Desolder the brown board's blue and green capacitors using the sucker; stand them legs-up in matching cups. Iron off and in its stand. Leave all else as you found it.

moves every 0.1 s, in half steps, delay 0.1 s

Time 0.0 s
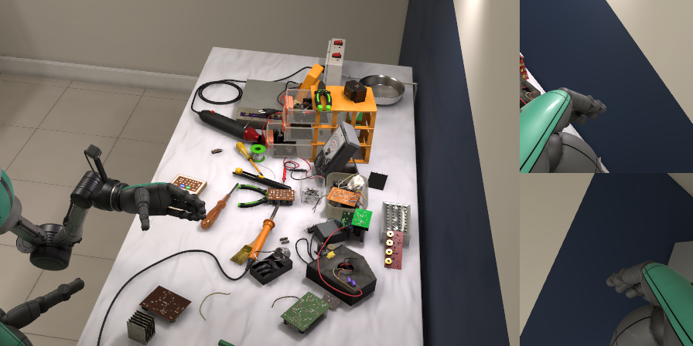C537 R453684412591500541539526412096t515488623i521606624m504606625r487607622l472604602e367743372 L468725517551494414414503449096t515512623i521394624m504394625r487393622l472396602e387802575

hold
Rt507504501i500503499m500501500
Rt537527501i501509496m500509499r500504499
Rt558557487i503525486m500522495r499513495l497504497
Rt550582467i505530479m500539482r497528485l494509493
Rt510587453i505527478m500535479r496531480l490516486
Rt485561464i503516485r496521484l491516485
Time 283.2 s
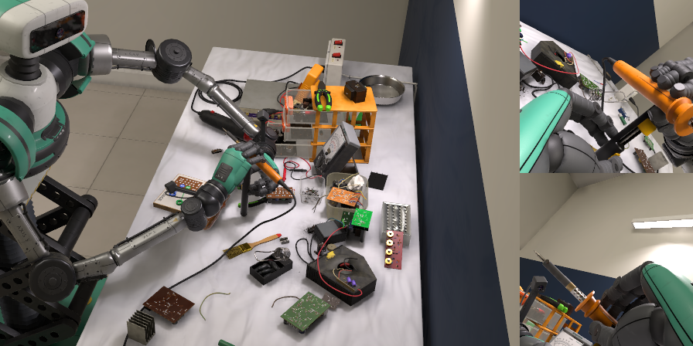C537 R506753605558534574521406527012t520538623i520567627m503564626r489560621l473558610e402776525 L504771602438503421421501562017t515469624i524436625m507438625r490458558l478459553e451732687

R503548501i500482495m500494498 Lt500496499i499505499m499504498
R504544498
R504536498t497516493i499480494m501492497r500497499
Rt497513494i500479494m501491496r499498499
R504526500
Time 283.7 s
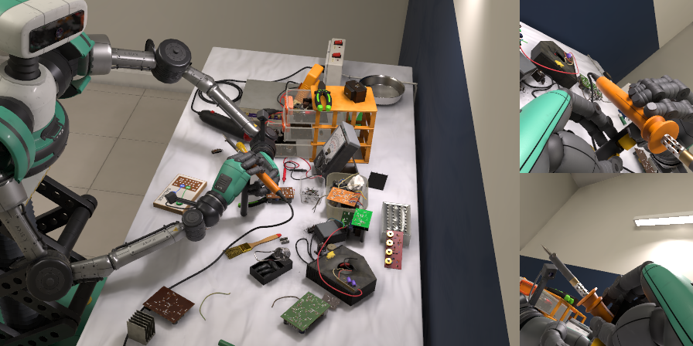C537 R506759605558533574520406526011t521543622i520571627m503566627r488562622l473558610e400778527 L504771602438503421421501562017t515470624i523436626m506438625r490458558l478459553e451732687

hold
Lt500497499i500502499m500502499r500500501
Ll501500501
hold
Lr500500501
Lt500498500i500501500m500501500
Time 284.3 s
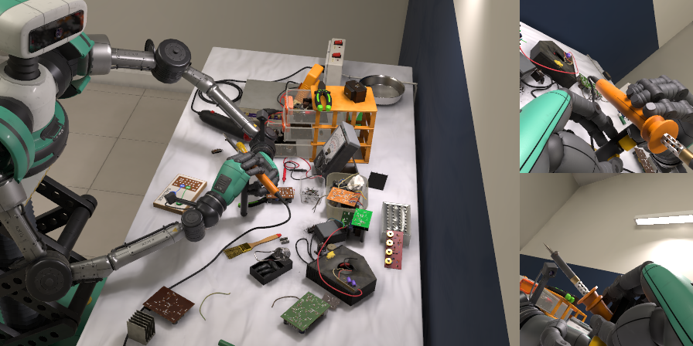C537 R505760605558534574521406527011t522543622i521572628m503566627r487562621l473558610e400778527 L504771602438503421421501562018t515471624i523437625m506438625r490458560l479459554e451732687

Lt500499500i500501500m500501500r500500499l500500499
Lt500501500i500499500m500499500r500500499
Lt500501500i500498500m500498500
Lt500502500i500498500m500497500
Li500498500
Li500499500l500500501
Lm500498500r500500502l500501502
Ll501502503
Lt501500500l501501503
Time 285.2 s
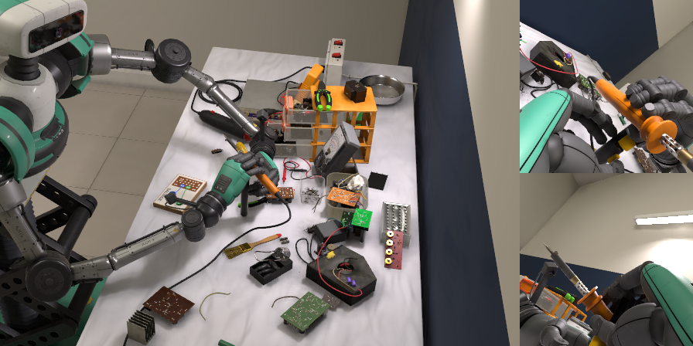C537 R505760605558534574521406527011t522543622i521572628m503566627r487562621l473558610e400778527 L504771602438503421421501562025t514474624i523433625m506434625r490458560l478460554e450732687

L503502501503500496500t501494500i500505500m500505500r500501506l501501505
L504500505507500492500m500505500
L504500505506500490500i500505500m500505500r500501504
Lt500498499i500502499m500500499
R505524502 L503502501502500499500t500497499i500503499m500500499r500500499l500500499
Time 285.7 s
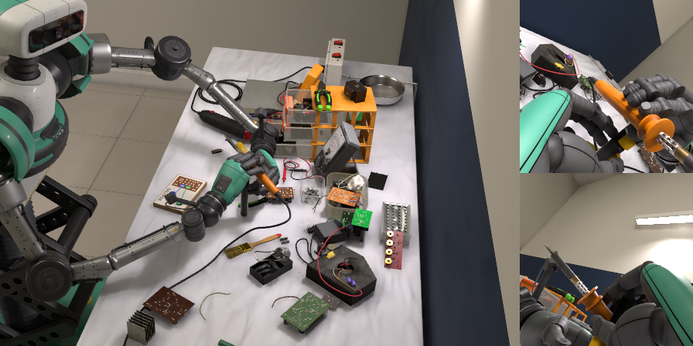C537 R505760605558534574521406527011t522543622i521572628m503566627r487562621l473558610e400778527 L504771602439509422421503562020t515471625i524435626m506437626r490460566l479461560e450730688

Lr500500498l500499498
Lm500501500
hold
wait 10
L505504502
L507504501
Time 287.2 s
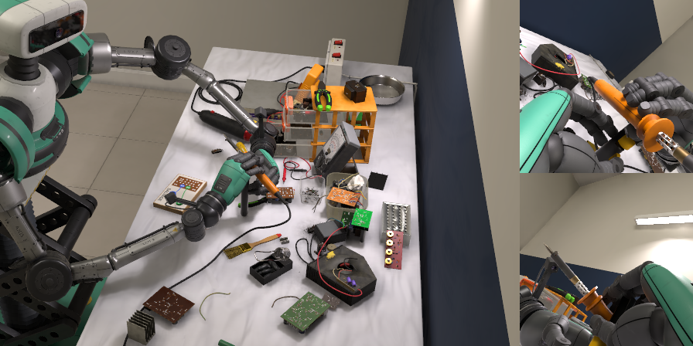C537 R505760605558534574521406527011t522543622i521572628m503566627r487562621l473558610e400778527 L504771602439510422421503562020t515471625i524435626m506436625r490460564l479460558e450730688

L507504501
hold
hold
R504514500
R503504501e495506509
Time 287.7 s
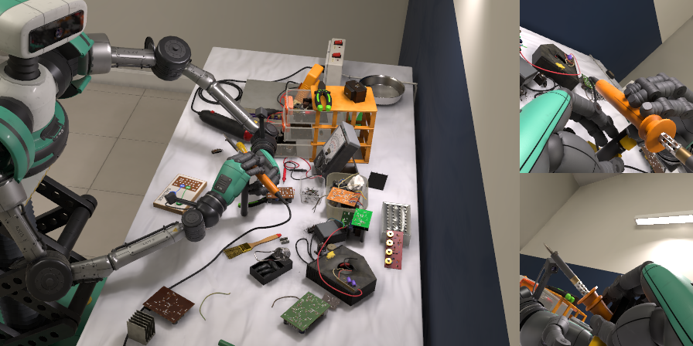C537 R506760605558534574521406527011t522543622i521572628m503566627r487562621l473558610e400778527 L505771602439510422422503562020t515471625i524436626m506437625r490460564l479460558e451730688

R503494501
R500490500
R498492501 Lr500500499l500500499
R498496501t498516494i499484496m501495498r501500500
hold
